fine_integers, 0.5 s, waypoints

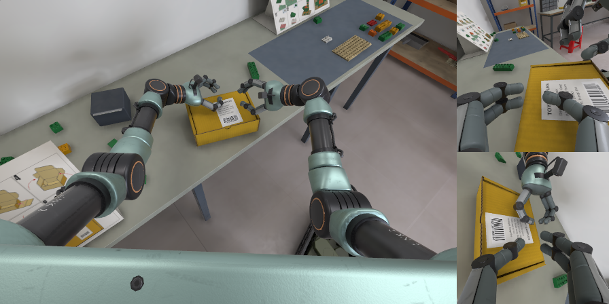R 658 -32 144, 40 78 -49, 72 7 69, 24, tips 0 -21 146, 12 20 146, -12 19 147. L 711 54 102, 45 -79 -42, -90 -39 -22, 26, tips 0 23 130, 12 -21 131, -12 -21 131. Base. Head 2 60. Camera 122 3 706, 50 2 -87, 3 -100 0
65823,-3226,14386,-14108,-22261,-15364,2402,0,-2145,14578,1151,1989,14646,-1152,1946,14685,71117,5438,10191,18582,-14134,13755,2645,0,2258,12966,1152,-2086,13109,-1152,-2110,13057,0,0,0,336,10467

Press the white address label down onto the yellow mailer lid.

71649,428,11352,-17112,-20211,-13755,2327,0,-2101,14536,1151,1933,14673,-1151,1960,14693,67332,2580,10300,17999,-12838,11701,2679,0,2262,13018,1151,-2170,13123,-1152,-2110,13047,-11,-16,-6,331,10467
